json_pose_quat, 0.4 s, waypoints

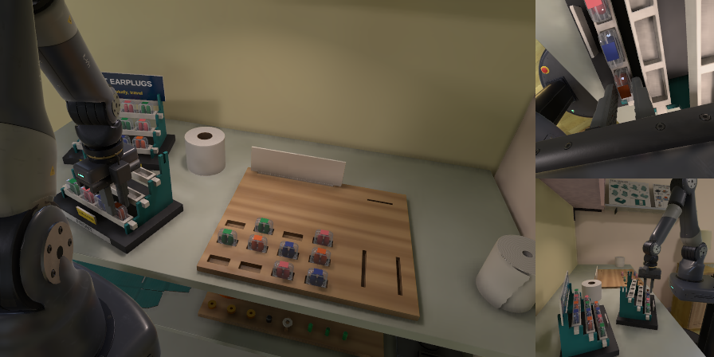R 326 180 819, 0 1 -100, 100 -3 0, 22. Base. Camera -40 -365 1320, 72 39 -58, 50 -86 5
{"arm": {"position": [0.326, 0.180, 0.819], "rotation": [0.003, -0.717, -0.697, -0.001], "gripper": 0.022}, "base": [0.000, 0.000, 0.000]}

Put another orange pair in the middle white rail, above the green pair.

{"arm": {"position": [0.331, 0.171, 0.879], "rotation": [0.000, -0.717, -0.697, -0.004]}}
